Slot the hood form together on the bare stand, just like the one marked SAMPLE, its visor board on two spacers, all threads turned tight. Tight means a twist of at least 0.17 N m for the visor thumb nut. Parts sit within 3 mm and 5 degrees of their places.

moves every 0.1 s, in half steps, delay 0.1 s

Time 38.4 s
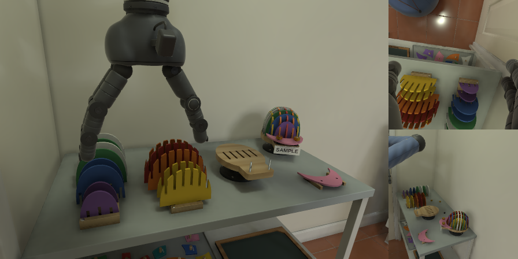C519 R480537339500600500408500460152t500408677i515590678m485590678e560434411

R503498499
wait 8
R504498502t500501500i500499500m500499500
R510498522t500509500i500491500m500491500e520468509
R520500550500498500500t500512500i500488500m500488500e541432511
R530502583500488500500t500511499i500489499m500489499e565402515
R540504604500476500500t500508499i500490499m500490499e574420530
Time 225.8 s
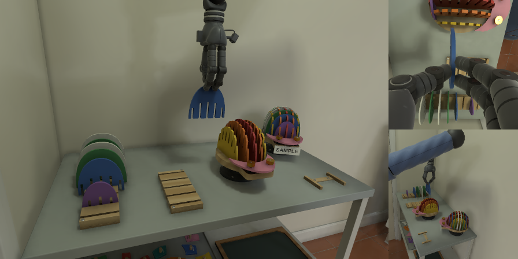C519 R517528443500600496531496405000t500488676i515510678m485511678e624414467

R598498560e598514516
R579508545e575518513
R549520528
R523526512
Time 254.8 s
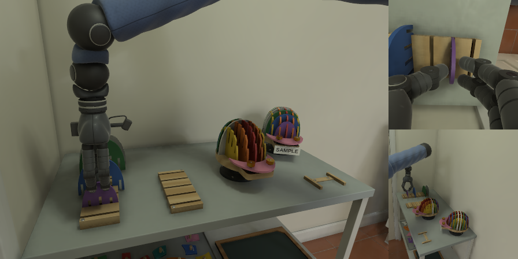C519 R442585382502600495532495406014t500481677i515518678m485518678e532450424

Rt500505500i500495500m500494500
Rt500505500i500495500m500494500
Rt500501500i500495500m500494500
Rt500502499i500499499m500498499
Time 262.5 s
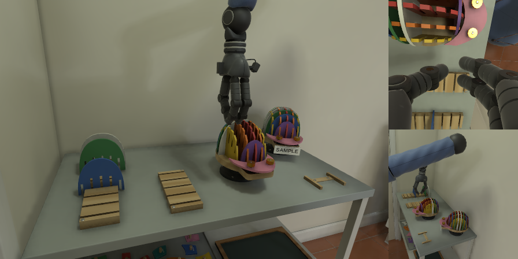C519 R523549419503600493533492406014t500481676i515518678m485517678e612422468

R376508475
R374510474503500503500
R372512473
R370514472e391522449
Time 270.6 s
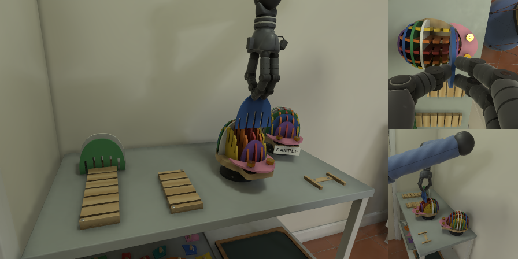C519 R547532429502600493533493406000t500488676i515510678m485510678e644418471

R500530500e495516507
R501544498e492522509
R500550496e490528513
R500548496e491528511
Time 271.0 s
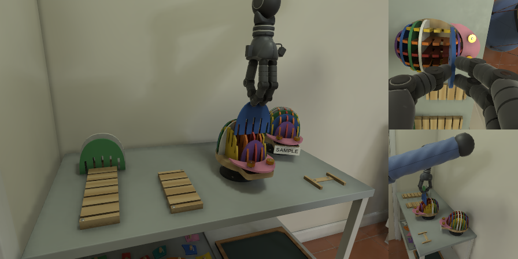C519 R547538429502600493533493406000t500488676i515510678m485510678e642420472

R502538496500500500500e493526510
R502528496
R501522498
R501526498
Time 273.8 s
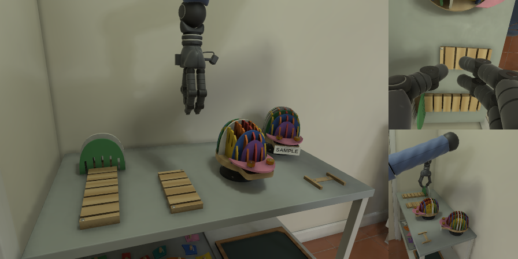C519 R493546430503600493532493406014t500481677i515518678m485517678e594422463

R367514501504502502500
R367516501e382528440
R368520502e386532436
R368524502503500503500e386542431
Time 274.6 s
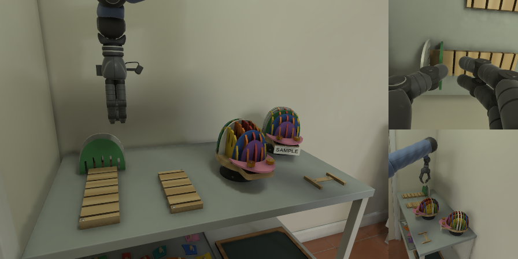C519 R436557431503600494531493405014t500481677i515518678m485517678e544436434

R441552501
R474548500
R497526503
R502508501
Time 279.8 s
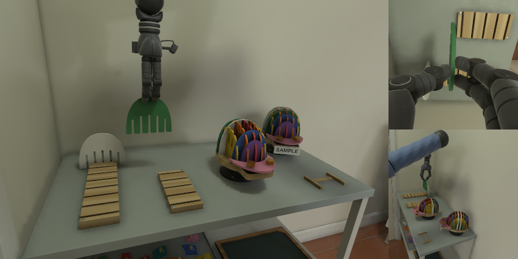C519 R468537433500600497531497405000t500487676i515510678m485510678e574420451

R629456499e611474541
R629458499e613478536
R631462500e617484533
R632466498e618490529
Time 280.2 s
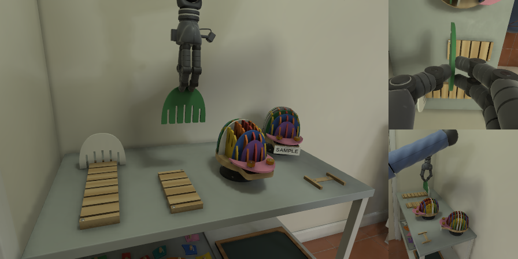C519 R496528433500600496532496405000t500487676i515510678m485510678e600413460

R633470499e622494526
R633476499e623500523
R629482499e622500515
R614494499499500497500e607484500
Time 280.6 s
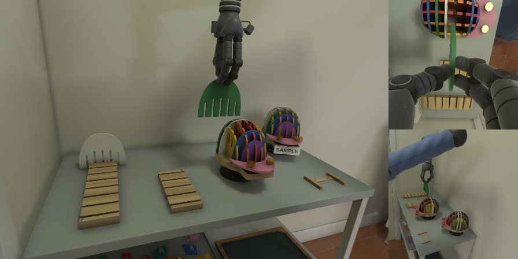C519 R524522434500600496532496405000t500487676i515510678m485510678e627410466

R592508498e584488497
R558522497e549508504
R527530498
R507520499
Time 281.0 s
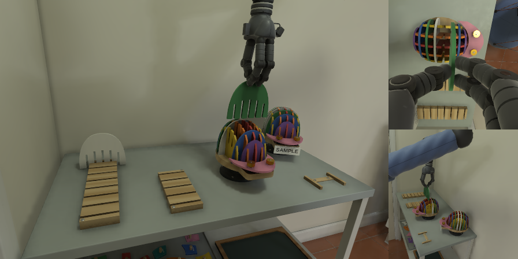C519 R544524434500600496532496405000t500488676i515510678m485510678e646409466

hold
hold
hold
R501504498498498499500
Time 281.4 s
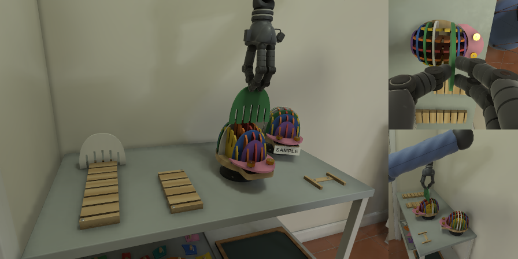C519 R545526434501600495532495405000t500488676i515510678m485510678e646411467

R500514500
R500532500
R499548497
R500554496e489530515
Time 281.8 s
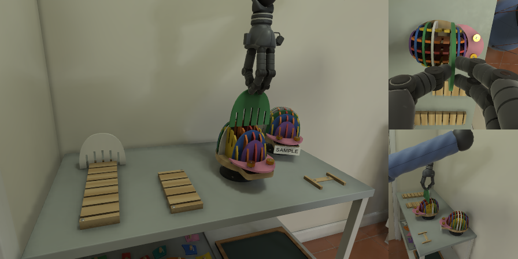C519 R546530434501600494532494406000t500488676i515510678m485510678e645413468

R500552496e490526513
R502540496
R502530496
R501524498
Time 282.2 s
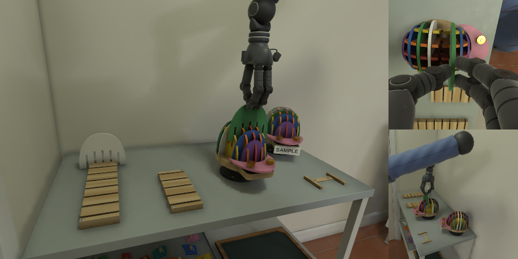C519 R545542434502600494532494406000t500488676i515510678m485510678e642418471

R501526498
R502528496
R499528497
R499522497
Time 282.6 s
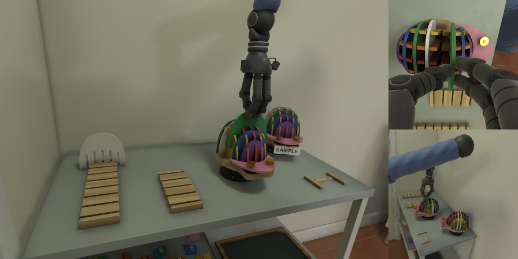C519 R546548434501600494532494406000t500488676i515510678m485510678e640422472

R500512496t500517492i500487494m500487495e498506504
R502504496t500506497i500496498m500496498
Rt500499500i500501500m500501500
Rt500498500i500502500m500502500
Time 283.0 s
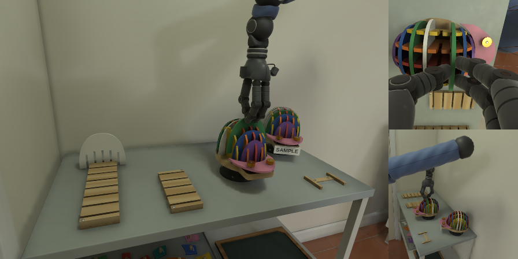C519 R545552434501600494532494406001t500487676i515510678m485510678e639423473

R499496497t500497500i500503500m500503500
Rt500497500i500503500m500503500
hold
Ri500503500m500503500
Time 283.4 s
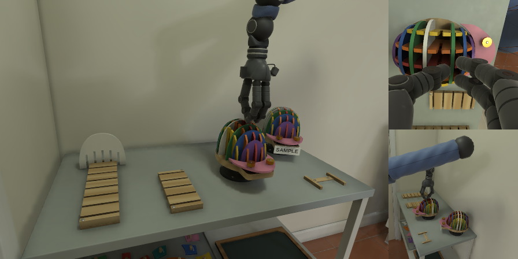C519 R545552434501600494532494406009t500483677i515514678m485514678e639423473

hold
R502494496
R499478497
R493462497t500498500i500501500m500502500
R470460498i500501500
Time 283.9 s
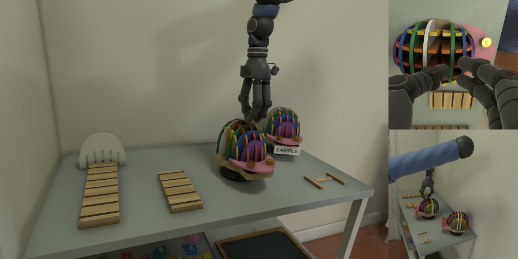C519 R545550434501600494532494406011t500483677i515516678m485516678e639423473

R444470500t500499500
R411480503e423484486
R392488503e403486482
R378492504e393494480
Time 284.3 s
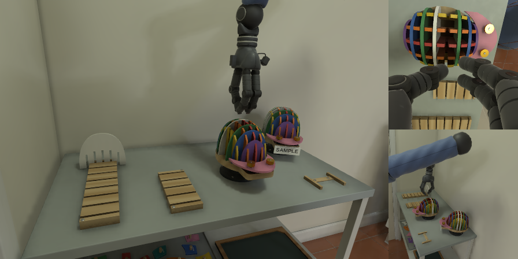C519 R534544435501600494532494406014t500481677i515517678m485518678e630418470

R376494505e392502477
R378498504e393508476
R376502505e392512473
R376506505e392516469
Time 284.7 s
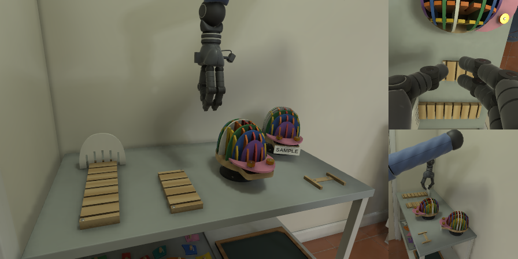C519 R508544437502600494532494406014t500481677i515517678m485518678e606417465

R376508505504502502500
R378510504
R378512506
R378516506
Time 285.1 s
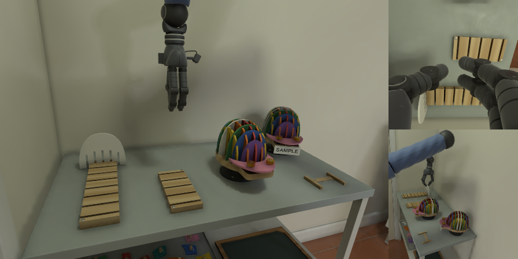C519 R481546438503600495532494405014t500481677i515517678m485518678e582420456

R378518506e390536442
R378522506e391542435
R378524506e387550428
R382530506
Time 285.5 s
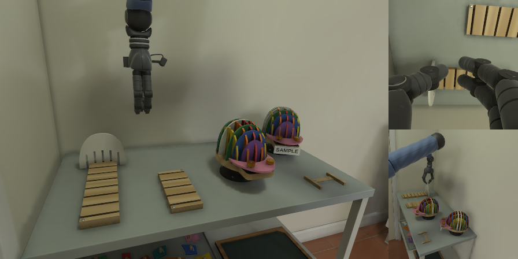C519 R454550439503600494532494405014t500481677i515517678m485518678e558428443

R384536507
R397544506
R418548504
R449548502
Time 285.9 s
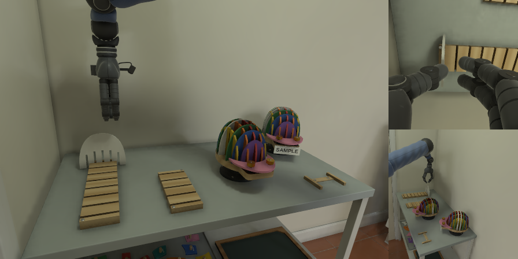C519 R429558441503600494532493405014t500481677i515517678m485518678e535442425

R478542499e472566479
R497524501
R504508502
hold
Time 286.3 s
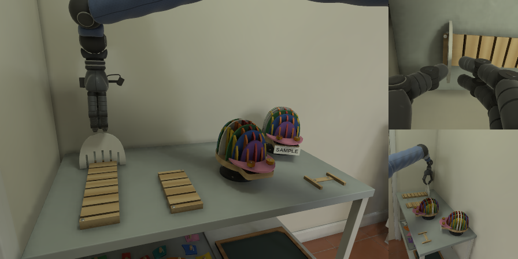C519 R422567441502600495532494405014t500481677i515517678m485518678e527453418

R502498496502502501500
hold
hold
hold
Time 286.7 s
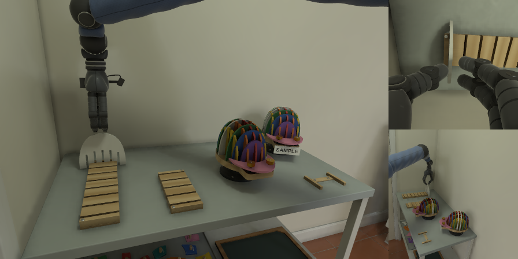C519 R422567441501600496531495405014t500481677i515517678m485518678e528453419

hold
R503498499
hold
R503498497
hold
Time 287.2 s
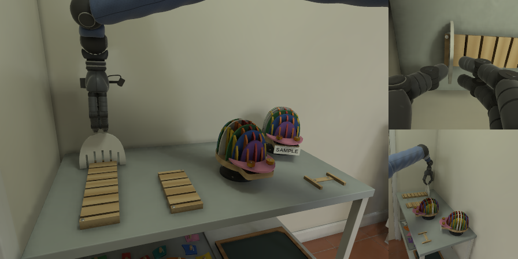C519 R422567442501600496531495405014t500481677i515517678m485518678e528453419

hold
hold
R501508498
R502518501
R502524501
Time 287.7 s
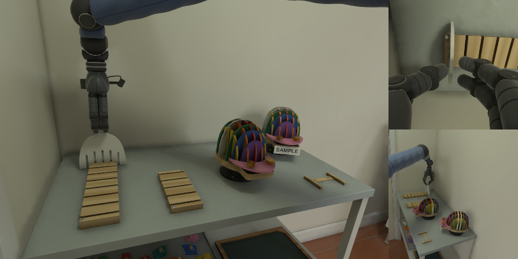C519 R422569442501600496531495405014t500481677i515517678m485518678e528454419

R500522500
R502520496
R502514496
hold
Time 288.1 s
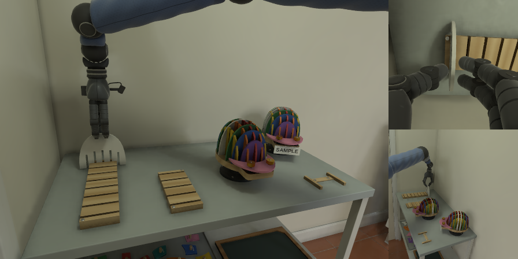C519 R422574442502600495531495405014t500481677i515517678m485518678e527457419

hold
Rt500504500i500496500m500495500
Rt500505500i500495500m500494500
Rt500505500i500495500
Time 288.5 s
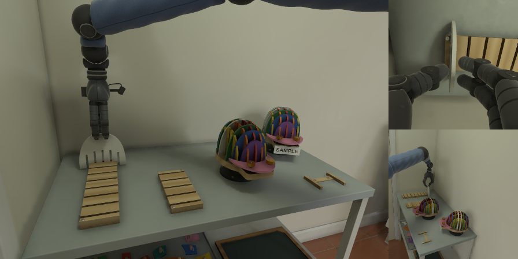C519 R422574442501600496531495405010t500483677i515516678m485516678e527458419

Rt500505500i500495500m500494500
Rt500505500i500495500m500494500
Rt500501499i500499499m500498499
Rt500509496i500494497m500493496
Rt500517491i500488494m500487493
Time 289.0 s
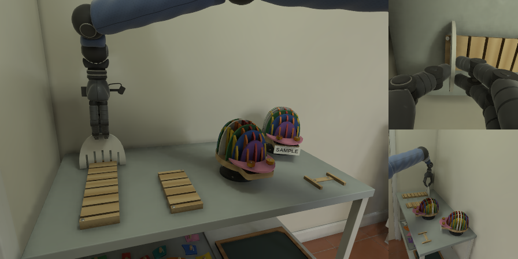C519 R422574442501600496531495405003t500486677i515512679m485511679e527458419

R502496496t500523488i500483492m500482491
R502486496m500483492
R503474497m500483492
R503462497
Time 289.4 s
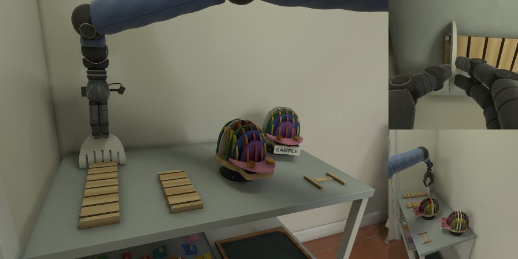C519 R422574442501600496531495405000t500488676i515511677m485511678e527457419

R503460497
R502474496
R502490496
hold
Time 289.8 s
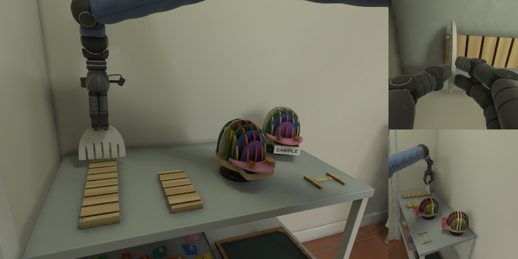C519 R422567442501600496531496405000t500488676i515511677m485511678e528453419

hold
R515474496
R533448495
R563430496500498500500
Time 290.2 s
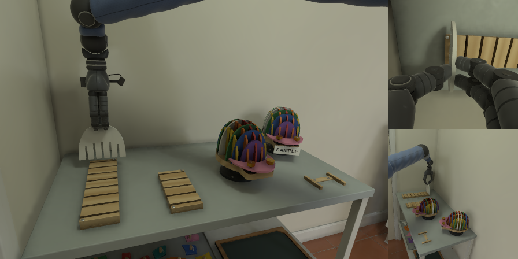C519 R423564442501600496531496405000t500488676i515511677m485511678e531448423

R591428496
R608430497
R617432496e603434575
R622436494e604438567
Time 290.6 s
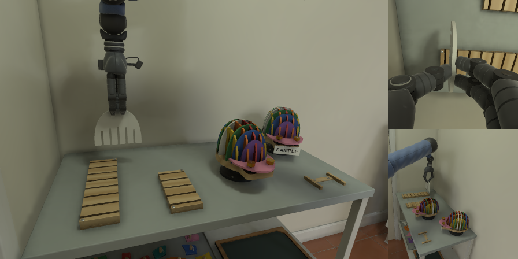C519 R440551442500600497532497405000t500488676i515511677m485511678e547435436

R625438493497500497500
R627444494
R627446494
R627448494e611464546
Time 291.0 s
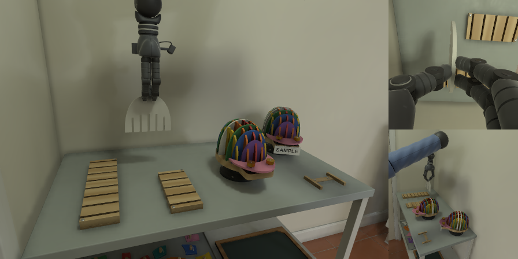C519 R466538441500600496532497405000t500488676i515511677m485511678e573422451

R627450494497498497500e610468539
R631452493e616472535
R631456493e615478530
R629458494497500497500e617484527
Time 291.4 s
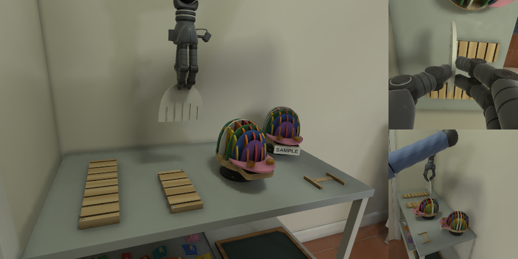C519 R494528441500600496533496406000t500488676i515511677m485511678e599414461

R631460493e620490524
R633468494e622496520
R633476494e622498515
R618490494e607484500
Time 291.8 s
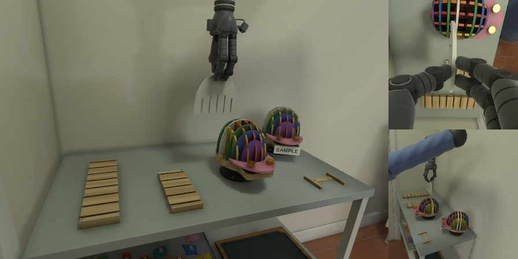C519 R522520441500600496533496406000t500488676i515511677m485511678e626411466

R596506494e585486495
R560522493497498497500e549506504
R528532497
R509524499
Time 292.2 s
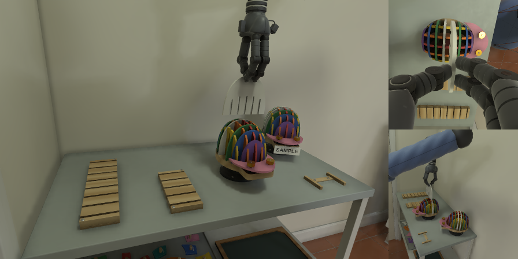C519 R543522440501600494533494406000t500488676i515511677m485511678e646410467

hold
R502498496
R501496494
hold
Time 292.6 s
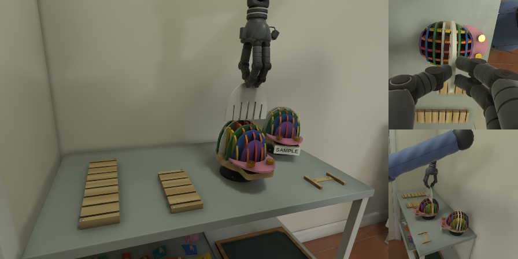C519 R544525440502600494533494406000t500488676i515511677m485511678e646411467

hold
hold
R497498497
hold
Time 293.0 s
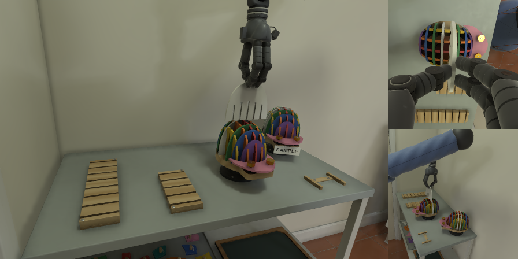C519 R544525440502600494533494406000t500488676i515511677m485511678e646411467

R497496497
hold
hold
R501504498
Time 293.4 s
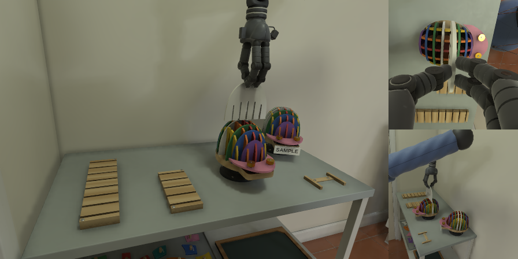C519 R543525440502600494533494406000t500488676i515511677m485511678e645411467

R503514499498502499500
R503532499
R501548498
R500556496e488526512
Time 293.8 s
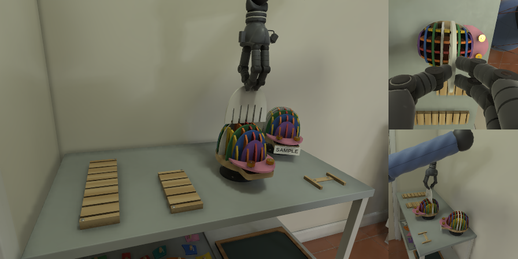C519 R543530440502600493532493406000t500488676i515511677m485511678e644415469

R500552496e488526512
R500540496e493526512
R502528496e496522509
R502524496
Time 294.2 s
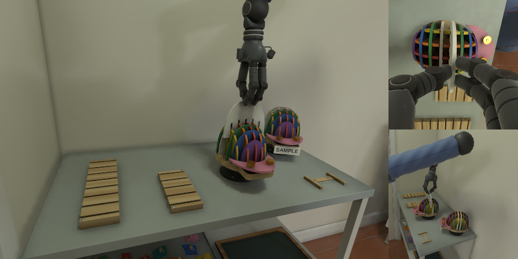C519 R543540440503600493532492406000t500488676i515511677m485511678e641418471

R501526498
R501530498
R499528497
R499524497
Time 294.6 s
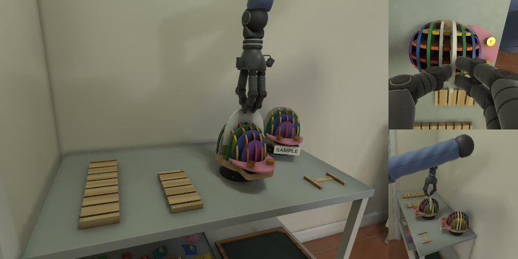C519 R543546440502600493532492406000t500488676i515511677m485511678e640422473

R500518496t500516493i500487495m500487495
R502508496t500505498i500495499m500495499
R501502498t500499500i500501500m500501500
Rt500498500i500502500m500502500
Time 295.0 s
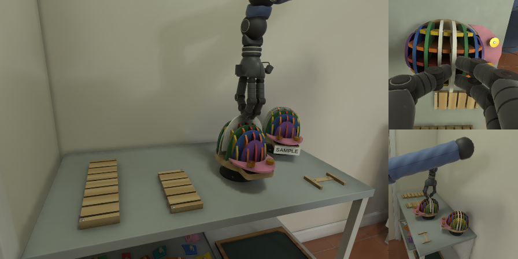C519 R543551440502600493532492406001t500488676i515511678m485511678e639425474

R501496498t500497499i500503499m500503499
hold
hold
R500496496t500499500i500501500m500502500
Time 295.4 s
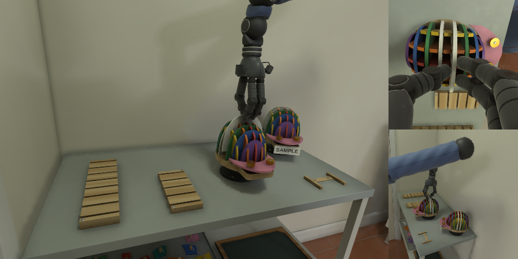C519 R543551440502600493532493406007t500485676i515514677m485514678e639425474

Rt500499501i500501501
Rt500498501i500502501
hold
Rm500501500
hold
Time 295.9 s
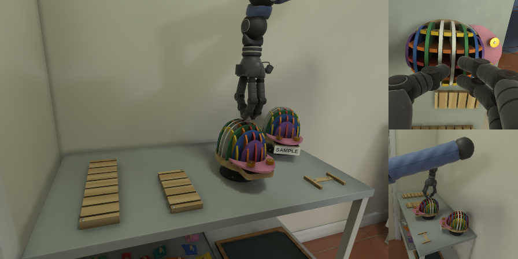C519 R543551440502600493532493406011t500482676i515516678m485516678e639425474

hold
R502474496e507488494
R504448491502500501500t500495500i500505500m500505500e514470487
R509424469504500502500t500487500i500513500m500513500
R517418446506500501500t500479500i500521500m500521500
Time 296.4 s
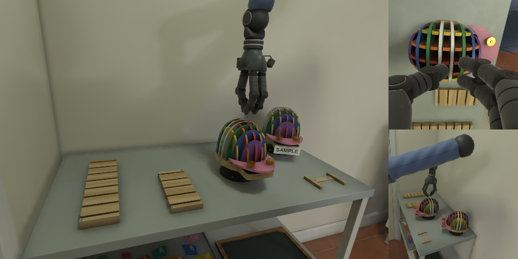C519 R544544439502600494532494406016t500480676i515518678m485519678e641421472

R519424430506500501500t500481500i500520500m500520500
R522438424506498501500
R520456434504498500500m500506500e505468483
R514474452504500500500t500498500e501476487
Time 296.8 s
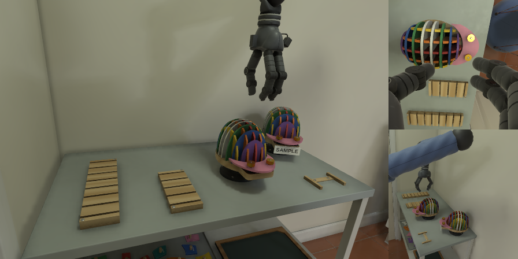C519 R548529425500600499533499406058t500459676i515539678m485540678e644412468

R507486473
hold
hold
hold
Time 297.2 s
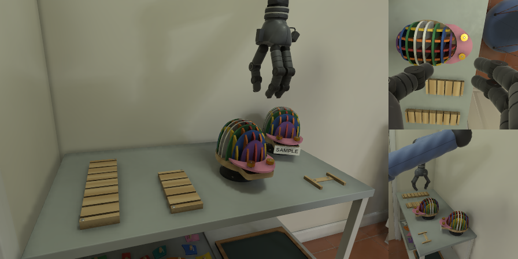C519 R550527421500600501533501406059t500458676i515541678m485540678e643408466

hold
hold
hold
hold
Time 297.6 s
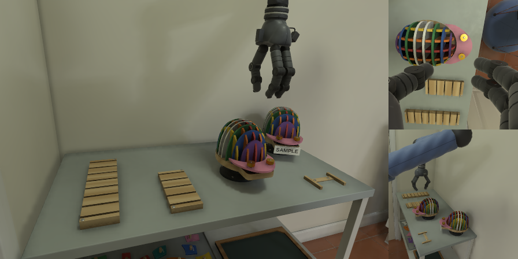C519 R550527421500600500533500406059t500458676i515541678m485540678e643408466

hold
hold
hold
hold
